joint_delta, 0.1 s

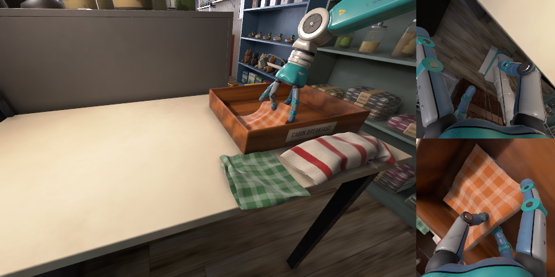R joints 50 82 -71 85 -69 59 -70, 444 -469 70, 8 30 -95, -25 -92 -31, 0, tips 0 -2 121, 75 0 122, 0 12 120, -75 0 122. L joints 106 91 -123 132 -88 59 35, 323 364 160, 1 -1 -100, 95 -32 1, 58, tips 0 35 123, 97 0 108, 0 -36 123, -96 0 108. Torso joints 527. Base. Head -31 35. Camera 151 -46 287, 69 -43 -58, -52 -85 0

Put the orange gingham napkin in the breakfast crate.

R489499503489507494482500t500509494i500500500m500487493r500500500 Lt500500500i499500500m500500500r501500500 B500500500
